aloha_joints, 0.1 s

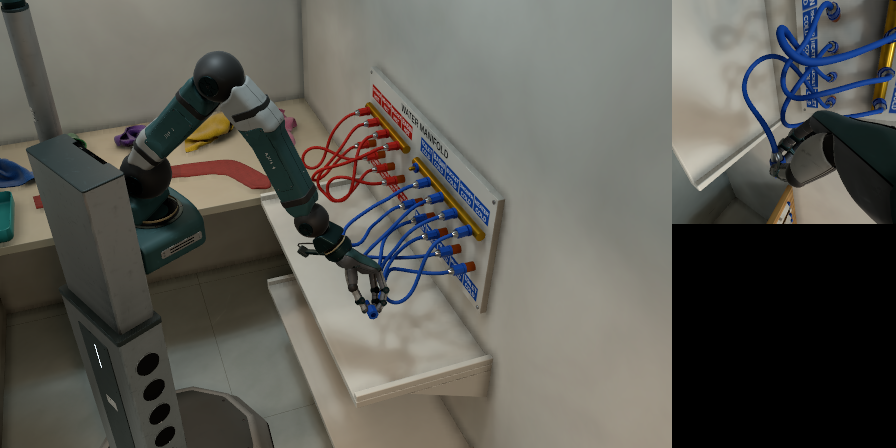R joints 65 32 122 -18 -62, 270 -497 973, -33 -54 -77, 93 -31 -18, 13, tips 14 35 124, 22 65 128, 2 62 129. Torso joints 718. Base. Camera -603 -1246 2046, 58 56 -59, 70 -72 0
[1.128, 0.566, 2.133, -0.321, -1.089, 0.14, 0.014, 0.035, 0.124, 0.022, 0.065, 0.128, 0.002, 0.062, 0.129, 0.718, 0.000, 0.000, 0.000]

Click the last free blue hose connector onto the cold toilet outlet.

[1.071, 0.441, 2.158, -0.129, -1.269, 0.00, 0.018, 0.073, 0.104, 0.020, 0.047, 0.124, 0.004, 0.046, 0.123, 0.718, 0.000, 0.000, 0.000]
